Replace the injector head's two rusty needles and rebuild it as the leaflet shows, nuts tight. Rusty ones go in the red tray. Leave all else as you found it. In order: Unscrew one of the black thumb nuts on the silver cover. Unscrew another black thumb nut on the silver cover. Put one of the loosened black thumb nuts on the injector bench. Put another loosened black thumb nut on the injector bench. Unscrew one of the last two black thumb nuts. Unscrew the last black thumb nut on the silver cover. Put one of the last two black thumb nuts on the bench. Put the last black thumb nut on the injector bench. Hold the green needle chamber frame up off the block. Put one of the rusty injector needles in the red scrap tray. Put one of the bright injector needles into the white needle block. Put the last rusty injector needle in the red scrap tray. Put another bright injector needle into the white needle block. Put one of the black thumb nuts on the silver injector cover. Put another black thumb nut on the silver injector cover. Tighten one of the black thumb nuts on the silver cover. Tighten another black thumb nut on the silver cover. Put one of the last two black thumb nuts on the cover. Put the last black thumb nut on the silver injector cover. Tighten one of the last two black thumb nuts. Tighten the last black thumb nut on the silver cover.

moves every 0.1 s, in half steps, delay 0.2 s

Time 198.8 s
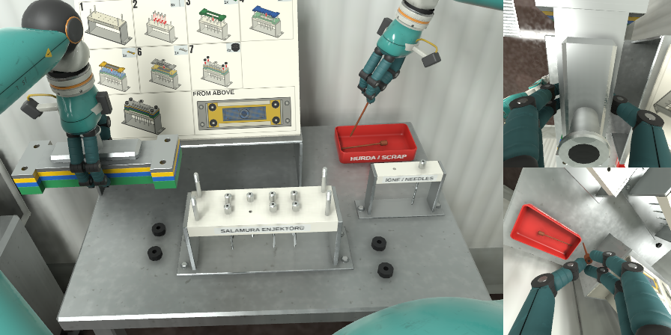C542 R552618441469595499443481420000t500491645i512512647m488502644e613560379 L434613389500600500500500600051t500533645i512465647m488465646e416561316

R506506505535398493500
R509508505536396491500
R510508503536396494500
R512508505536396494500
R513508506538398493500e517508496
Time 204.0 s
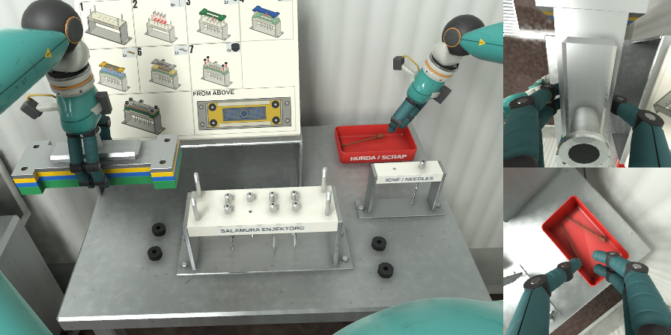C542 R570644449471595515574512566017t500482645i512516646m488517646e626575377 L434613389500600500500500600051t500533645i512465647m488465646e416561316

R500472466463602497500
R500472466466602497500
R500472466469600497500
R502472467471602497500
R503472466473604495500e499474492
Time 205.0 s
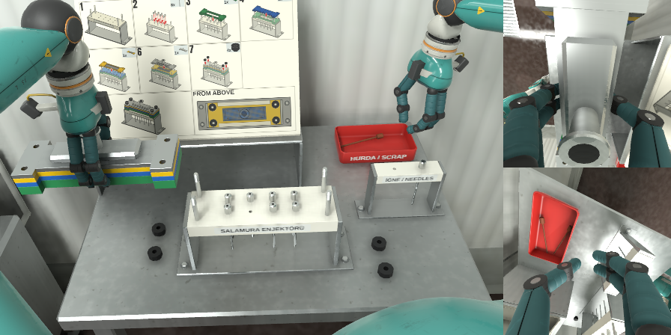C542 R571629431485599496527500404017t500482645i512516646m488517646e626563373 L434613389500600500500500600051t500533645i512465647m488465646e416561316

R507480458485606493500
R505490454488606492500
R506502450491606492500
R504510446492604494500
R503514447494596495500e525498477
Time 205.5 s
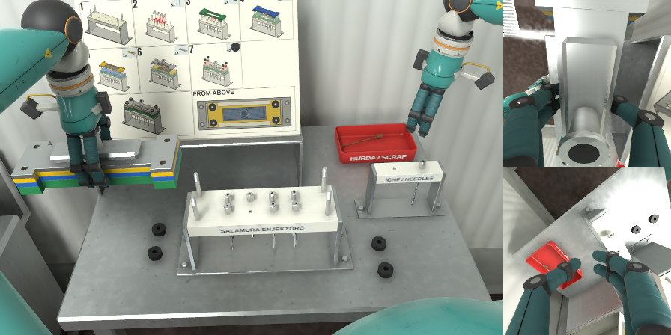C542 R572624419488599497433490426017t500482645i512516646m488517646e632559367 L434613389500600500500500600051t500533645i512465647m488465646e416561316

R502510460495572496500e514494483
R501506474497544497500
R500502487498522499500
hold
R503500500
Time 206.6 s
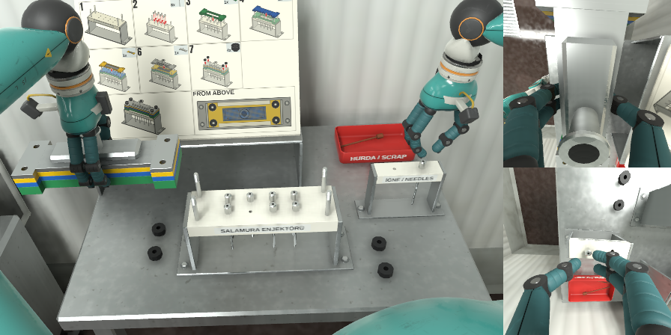C542 R572628409491600500401492486017t500482645i512516646m488517646e636559363 L434613389500600500500500600051t500533645i512465647m488465646e416561316

R502530494
R502526494
R503518497t500503500i500497500m500496500
R501508498t500504500i500496500
Ri500496500m500496500
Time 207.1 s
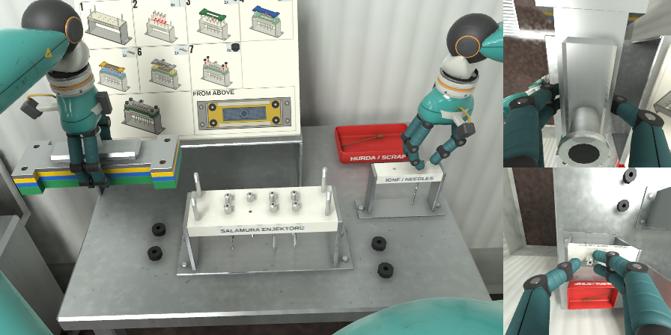C542 R573634408492600500401492486016t500483645i512516646m488516646e636560363 L434613389500600500500500600051t500533645i512465647m488465646e416561316

Rt500504500i500496500m500495500
Rt500504500i500496500
Rt500504500i500496500m500495500
Rt500504500i500495500m500495500
Rt500499500i500498500m500495500
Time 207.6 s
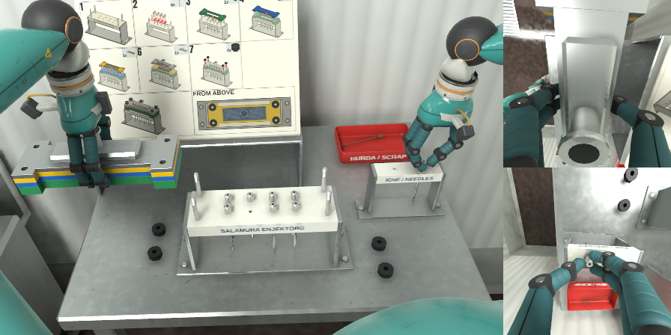C542 R573635408491600500401492486004t500489645i512510647m488510647e636560363 L434613389500600500500500600051t500533645i512465647m488465646e416561316

Rt500501500i500499500m500499500
Rt500504498i500497498m500497498
R503496497t500505498
R503478497
R501454498
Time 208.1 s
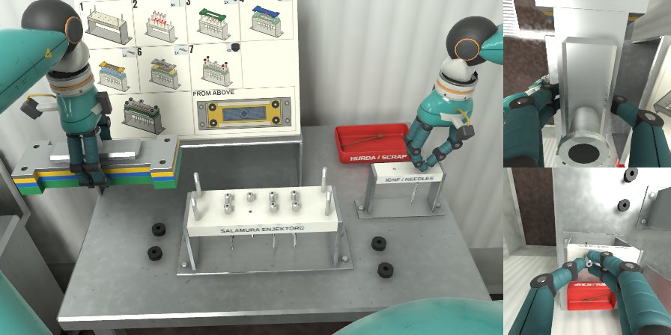C542 R573634408492600500401492486001t500490645i512508646m488508646e637560363 L434613389500600500500500600051t500533645i512465647m488465646e416561316

R500426500
R500404500
R501394498e495474490
R500396497t500504499i500497499m500497499e491476495
R484410497500496500500t500505498e481480507
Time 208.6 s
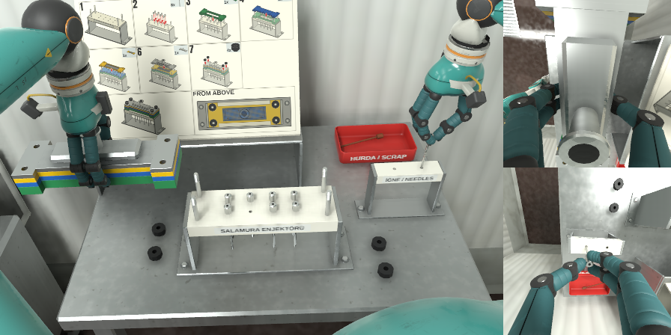C542 R573613408491600501401491486001t500490645i512508646m488508646e637557361 L434613389500600500500500600051t500533645i512465647m488465646e416561316

R464430496500492500500m500496498
R431456494500486500500
R403480491500482500500
R390494490500478500500m500496499
R388496489500478500500
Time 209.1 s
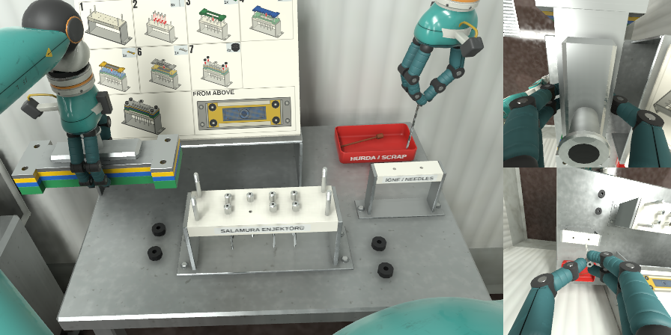C542 R558597407491600500403492476000t500491645i512508646m488508646e626550366 L434613389500600500500500600051t500533645i512465647m488465646e416561316

R390496485500478500500e411474527
R392496479499476502500e412476520
R400496470500478503500
R405498461502480501500
R407498452502480501500
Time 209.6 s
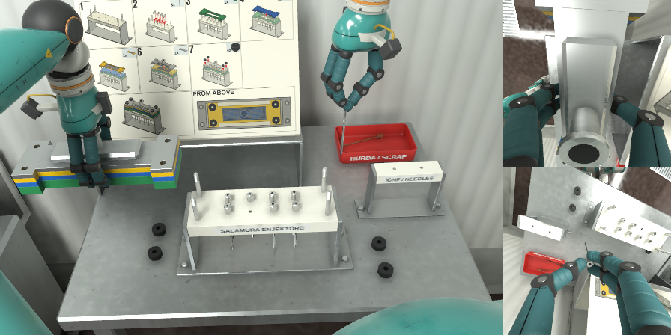C542 R528596402492600497411492456000t500491645i512508646m488508646e602544374 L434613389500600500500500600051t500533645i512465647m488465646e416561316

R411500448502480501500
R413500445499480502500
R413500445499480502500
R416502447502480501500
R422504452502482501500
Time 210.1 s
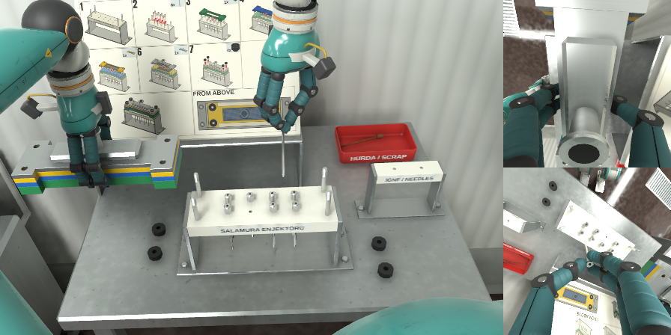C542 R502597388493600496421492439000t500491645i512508646m488508646e580542375 L434613389500600500500500600051t500533645i512465647m488465646e416561316

R452514470
R483524486499496502500
R498518496
Re500496497
hold
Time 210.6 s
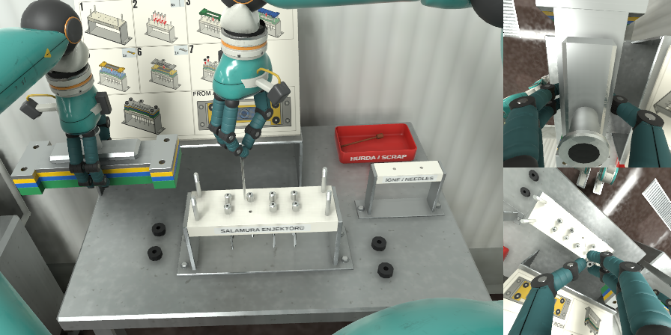C542 R491601382493600495427491432000t500491645i512508646m488508646e570543375 L434613389500600500500500600051t500533645i512465647m488465646e416561316

hold
R504498498
hold
hold
hold
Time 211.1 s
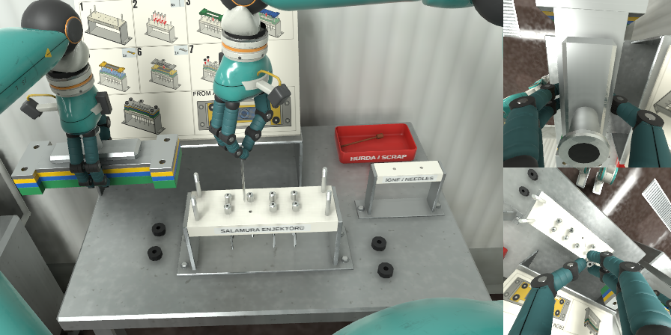C542 R491601382493600495427491433000t500491645i512508646m488508646e570542374 L434613389500600500500500600051t500533645i512465647m488465646e416561316

R504502498
R507508498
R510512498
R510514498
R508516497
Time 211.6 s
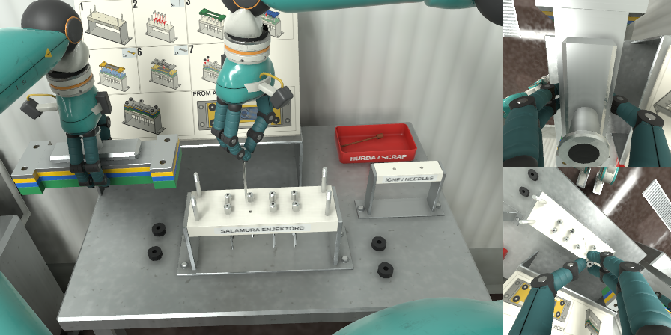C542 R492602382493600495427491432000t500491645i512508646m488508646e571543375 L434613389500600500500500600051t500533645i512465647m488465646e416561316

R507518495
R504514498
R503510500
R501504498
hold
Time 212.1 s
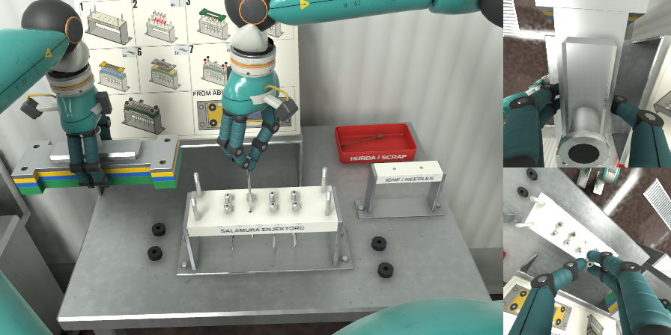C542 R493607382493600495427491433000t500491645i512508646m488508646e572544376 L434613389500600500500500600051t500533645i512465647m488465646e416561316

hold
R503516497
R503538497503500500500
R501560498
R501576496502500501500
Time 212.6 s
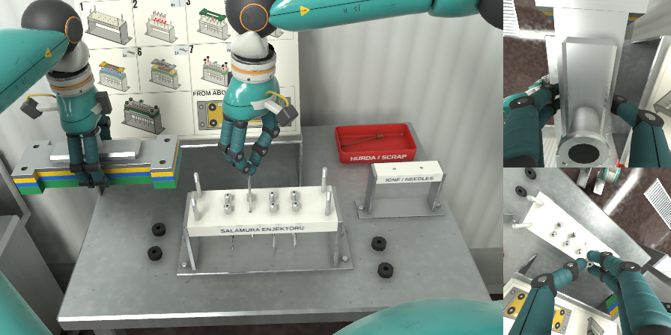C542 R493611381493600496427492432000t500491645i512508646m488508646e572545377 L434613389500600500500500600051t500533645i512465647m488465646e416561316

R503578497
R501568498
R501546498
R503524497
R501510498t500501499i500500499m500499499
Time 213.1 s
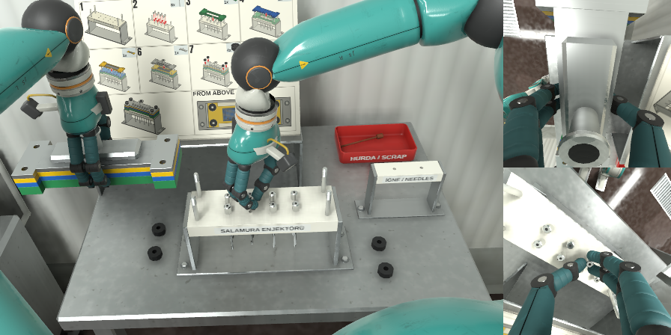C542 R493629381492600496427492432000t500491645i512508646m488508646e571552380 L434613389500600500500500600051t500533645i512465647m488465646e416561316

R501502498500498500500t500496500i500505500m500505500
Rt500492501i500508501m500508500
Rt500492501i500508501m500508500
Ri500507501m500507501
R501496498t500498500i500503500m500503500
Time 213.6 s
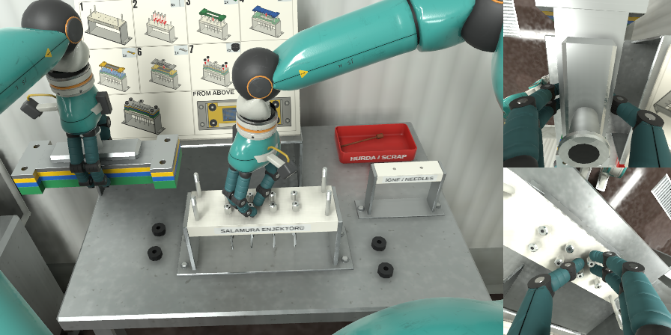C542 R493631381492600496427492432013t500484645i512514646m488514646e571553381 L434613389500600500500500600051t500533645i512465647m488465646e416561316

R501484498
R503472500i500499500
R504464501495502496500
R510460506491510492500
R532454524492532494500
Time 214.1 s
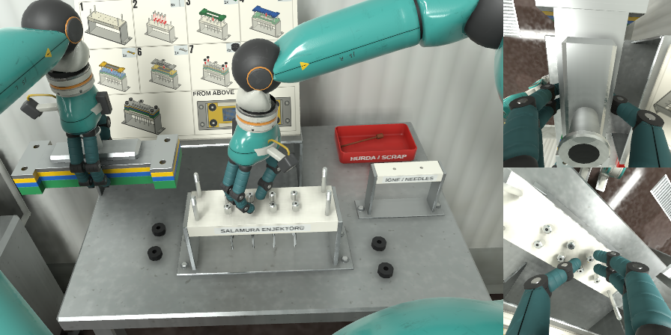C542 R494626381493600495427492432017t500482645i512517647m488517646e571552380 L434613389500600500500500600051t500533645i512465647m488465646e416561316

R551452538497552497500
R550462534498548499500
R534474521500534500500
R518488510501518498500
hold
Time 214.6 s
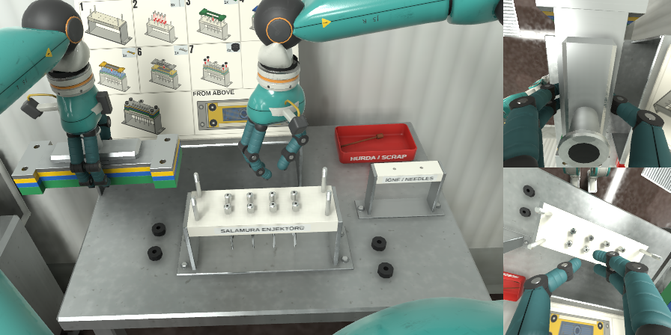C542 R504615389493600493408491462017t500482645i512516647m488517646e581547378 L434613389500600500500500600051t500533645i512465647m488465646e416561316

hold
hold
hold
R518498494502482501500t500493500i500507500m500507500e515494497 L513488498
R539498491504460501500 L527488496
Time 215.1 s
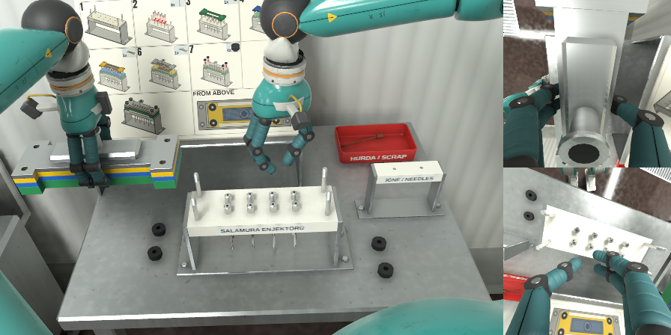C542 R504615389494600494407492465017t500482645i512516647m488517646e581546378 L434613389500600500500500600051t500533645i512465647m488465646e416561316

R567498486506436502500 L548488496
R586498482507416501500 L569490496
R595496481509406502500 L589490494
R595496481507404501500 L599490492
R593498480507406498500e585514483 L604490492e535484527
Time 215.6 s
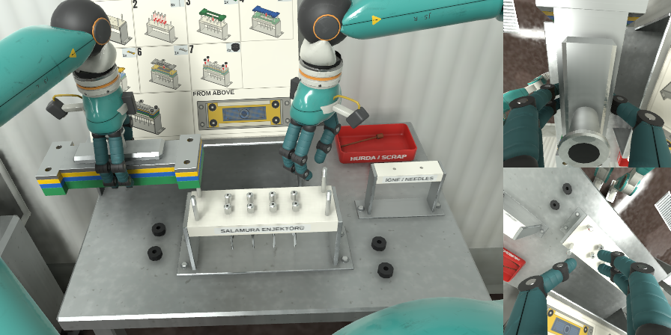C542 R522614386496600496447495416031t500476645i512523647m488524646e599548377 L448613388500600500500500600051t500533645i512465647m488465646e419559319

R591498480507408498500e580514477 L606490493498500499500e541482529
R579498481505418497500e572516477 L603488493e545484530
R565498485503434497500e557516480 L600490493e547488532
R545496491501454498500 L600488493e551488533
R526500494501472498500 L593492493e549490529
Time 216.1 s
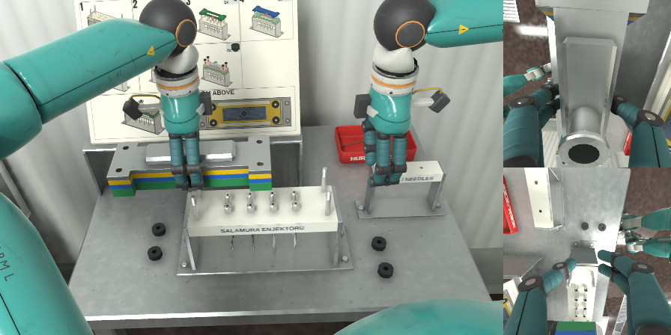C542 R545614381499600500523500403031t500475645i512523647m488524646e620553372 L477613386500600499500501600051t500533645i512465647m488465646e430556327

R512500495 L577492492e546488523
R504498498500496500500 L561490494e538488517
L541488498e525496511
L524490499e515500507
L510496498e506498502
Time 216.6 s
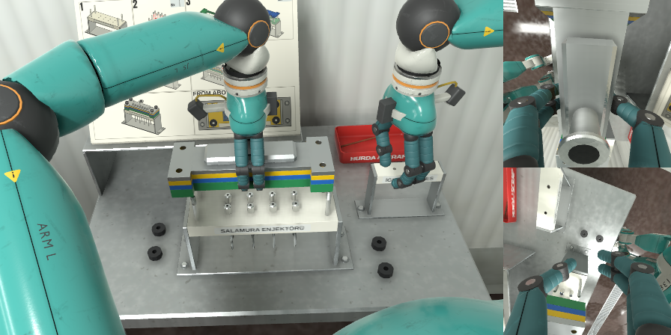C542 R549614380499600500536500407031t500475645i512523647m488524646e624554370 L496614384500600499500501600051t500533645i512465647m488465646e441555333

L504500498e500500500
R500502497 L500508497e497504500
L500508497e497504500
L500502500e498500499
L501500498
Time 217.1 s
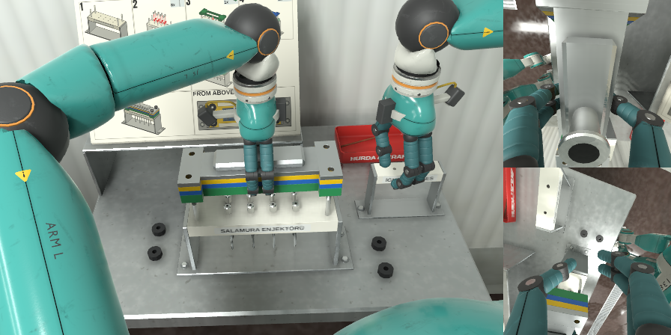C542 R549614380499600500536500407031t500475645i512523647m488524646e624554370 L497617384501600499500501600051t500533645i512465647m488465646e441556334

L501494498
hold
hold
L500494500
L501500498
L500506497
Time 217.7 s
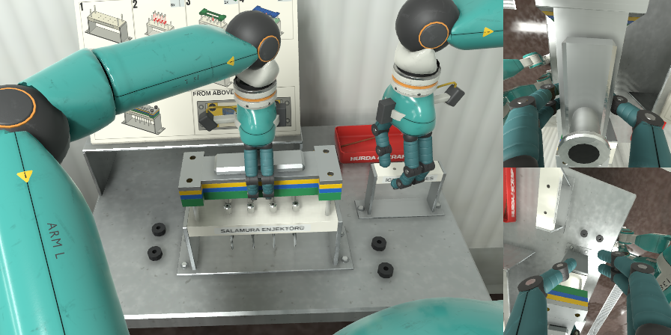C542 R549614380499600500536500407031t500475645i512523647m488524646e624554370 L497619384501600499500501600051t500533645i512465647m488465646e441557334

L500508497
L501504498
L501500498
hold
hold
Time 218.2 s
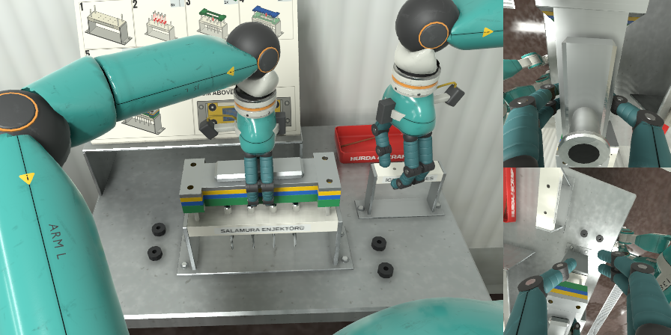C542 R549614380499600500536500407031t500475645i512523647m488524646e624554370 L497623384501600499500501600051t500533645i512465647m488465646e441559335

hold
L501498498
L501508498
L500518497
L500520500
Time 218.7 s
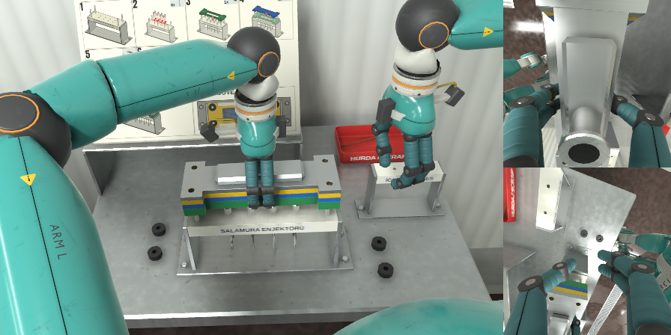C542 R549614380499600500536500407031t500475645i512523647m488524646e624554370 L498625384501600499500501600051t500533645i512465647m488465646e441560335

L501516498
L501516498t500467488i500527493m500527493e502502501
Lt500488498i500510499m500510499
L500500497500498500500t500501500i500499500m500499500
Lt500502500i500498500m500498500
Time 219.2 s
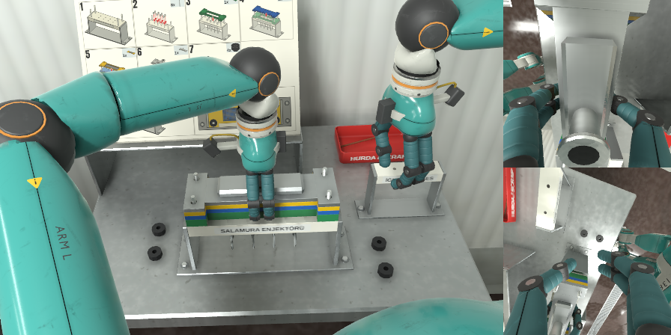C542 R549614380499600500536500407031t500475645i512523647m488524646e624554370 L498631384501600500500500600052t500533645i512464647m488464647e441562336

L500500500500500500500t500503500i500497500m500497500
Lt500503500i500496500m500496500
L498498499t500512500i500490500m500489500
L498484499t500510500i500492500m500492500
L496462499i500495500m500496500
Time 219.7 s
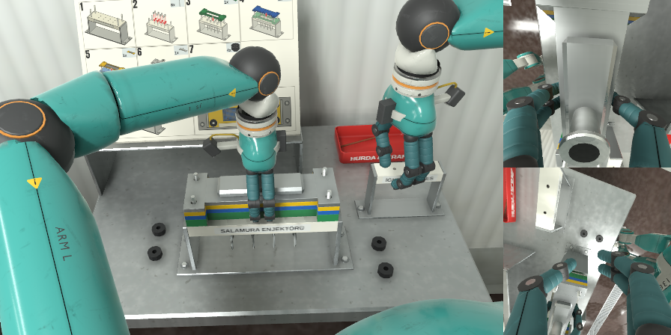C542 R549614380499600500536500407031t500475645i512523647m488524646e624554370 L498631384501600500499500600064t500540645i512459647m488458647e441562336

L477442499
R500500500500498500500 L452434498500498503500
R499512502500482500500 L420446498
R500530503501460498500 L399466498500500500500
R499552504501432498500e498516512 L385486499
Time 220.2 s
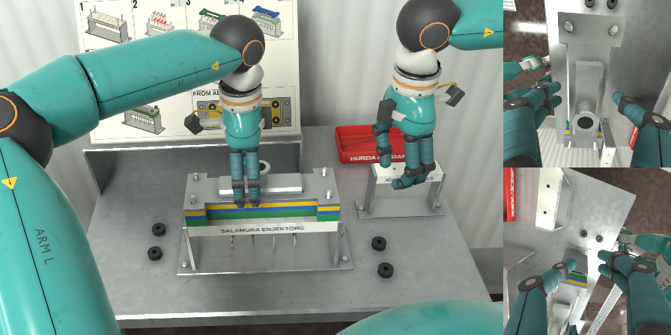C542 R549615380499600500541500409031t500475645i512523647m488524646e624555370 L487617384500600500498500600076t500547645i512454647m488454647e435556330

R500568506500410500500e498524514 L379498500
R502574507500400500500e500528516 L381506498
R503576505502398501500e497534516 L390514496499502502500t500495500i500504500m500504500
R500576506502398501500e497532516 L416536497499508502500t500488500i500511500m500511500
R500574506502398501500e494534516 L443562496500512500500t500488500i500511500m500512500
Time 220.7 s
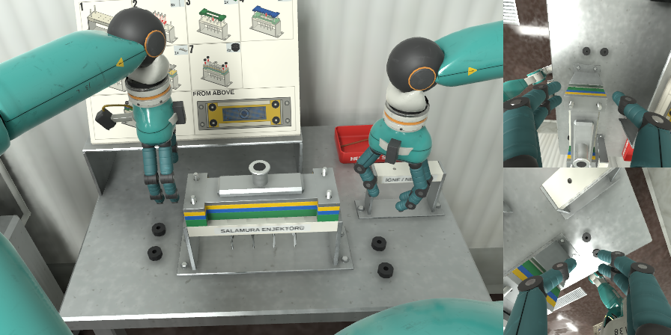C542 R549633382500600500595500468031t500475645i512523647m488524646e623562375 L456617384500600500499500600074t500546645i512454647m488455647e419559318

R503570505500404500500e493530515 L469588497502516501500t500488500i500512500m500512500
R503564505500412500500e491528513 L487606497502520501500t500488500i500512500m500512500
R502548504502434501500e495520509 L494610495500522500500t500496499i500504499m500504499
R500528503502460501500 L495600496500520500500t500482495i500514497m500514497
R500512500500482500500 L497576497500514500500t500499500i500502500m500502500
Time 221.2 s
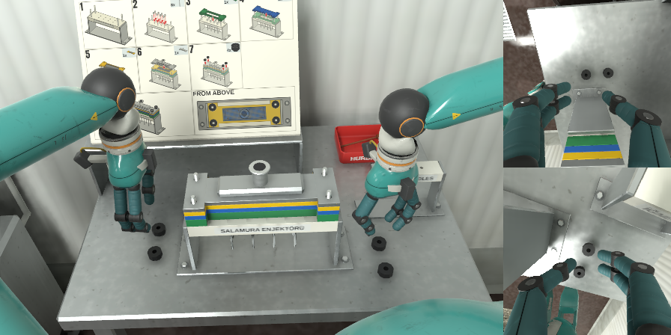C542 R549651383500600500587500549031t500475645i512523647m488524646e621569379 L447641383500600500516500599041t500528645i512471647m488471647e413570317

R500502500500496500500 L500548497500510500500t500485496i500513497m500513497
L501522498t500505502i500499501m500499501
hold
R501500498500500500500
hold
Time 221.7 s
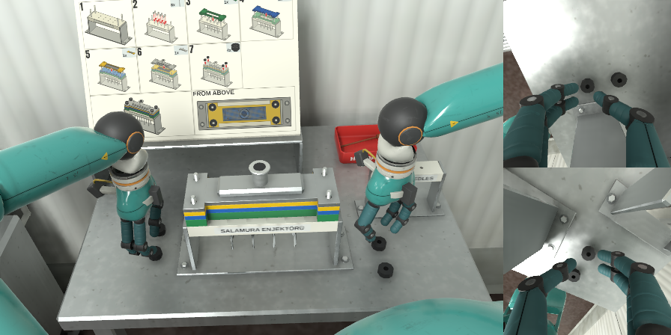C542 R549653383500600500583500556031t500475645i512523647m488524646e620570379 L447653382500600500524500597028t500522644i512477646m488478646e412576318

R500500500
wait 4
R499500502 L497500503
hold
hold
hold
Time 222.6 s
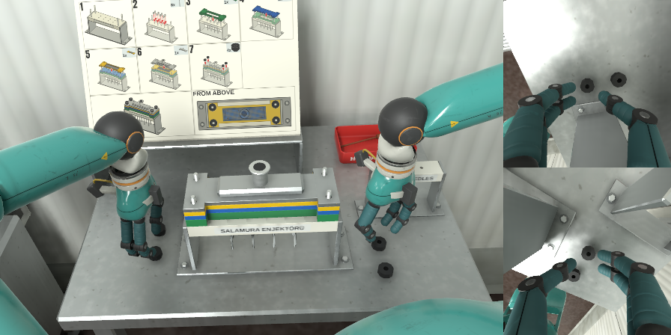C542 R549653383500600500583500556031t500475645i512523647m488524646e620570379 L446653383500600500524500597033t500525645i512476646m488476646e412576318

R500510500 L500508500
R502520501 L500520500
R500530503 L499532502
R499538502 L499538502e505512510
R500534500 L499532502
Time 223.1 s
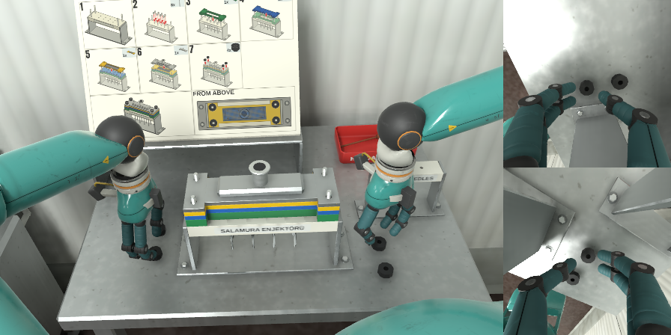C542 R549657384500600500583500556031t500475645i512523647m488524646e620572380 L446657383500600500524500597033t500525645i512476646m488476646e413578319

R502522501t500504500i500495500m500496500 L499522502t500497500i500504500m500504500
R500510500t500505500m500495500 L500512500t500496500
R500502500500498500500t500505500i500495500 L500504500500498500500i500505500m500504500
R500500500t500505500i500494500m500495500 Lt500496500i500505500m500504500
R500500500500500500500t500505500i500495500m500495500 L500500500500500500500t500496500i500504500m500504500
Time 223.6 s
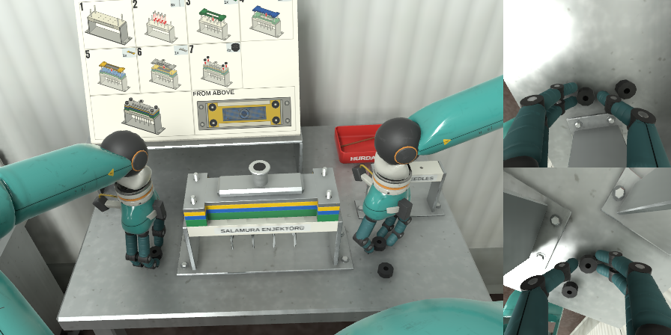C542 R549662384500600500583500556023t500480645i512519647m488520646e619575381 L446662383500600500523500597026t500522645i512479646m488479646e413580320

Rt500499500i500494500m500500501 Li500505500m500504500
R500496500500496500500t500507497i500494498m500495498 L500496500500496500500t500501500i500505500m500500501
R500478500500482500500t500516493i500489495m500488495 L500476500500482500500i500505500
R500452500500464500500t500517493 L500452500502464501500t500496499i500502499m500503499
R500420500502442501500t500515494 L500420500502442501500t500488497i500505498m500509497
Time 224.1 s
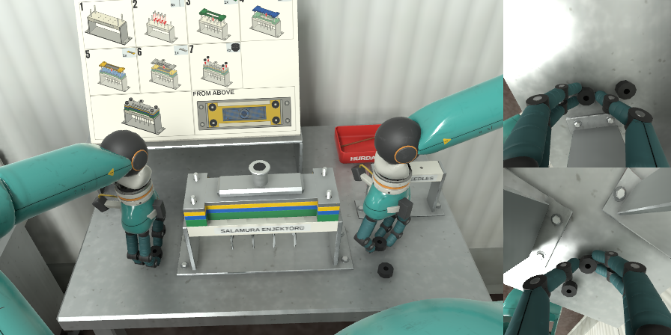C542 R549660384500600500579500561017t500482645i512514647m488518646e619574381 L446660383500600500517500599021t500521645i512485647m488481647e413579320

R501398498500424500500m500488496e519454477 L500398500500424500500t500489497i500505498
R501390498500416500500t500515494i500490496 L498388499500416500500t500489496i500508497m500510496
R500390500500414500500t500517493i500488496m500485495 L498390499498416499500t500488495i500510496m500512495
R500390500498414499500t500519492i500487495m500484494 L500392500498416499500t500486494i500511495m500513495e515442489
R496394499498412499500t500520491i500486494m500483493 L505394504500414500500t500484493i500512495m500514495
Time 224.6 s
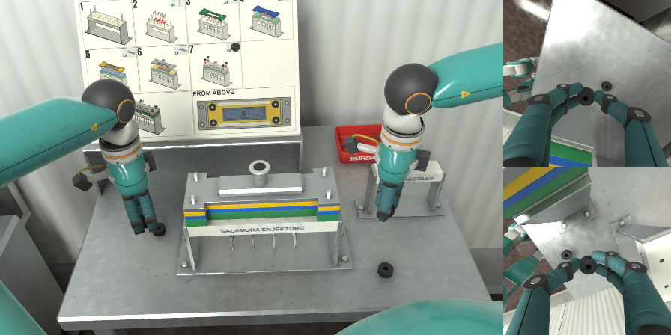C542 R550633384499600501522499598016t500483645i512514646m488518646e624564375 L446633383500600500450500587016t500518645i512486646m488482646e414566316

R483414496500410500500e484472497 L518414507500410500500t500482492i500513495m500516494
R465438491500406500500 L533438510500406500500t500481492
R442468485500400500500 L552468516499400502500
R425492481500394500500 L570490523499394502500
R420504479500396500500e420500532 L577504526500396500500
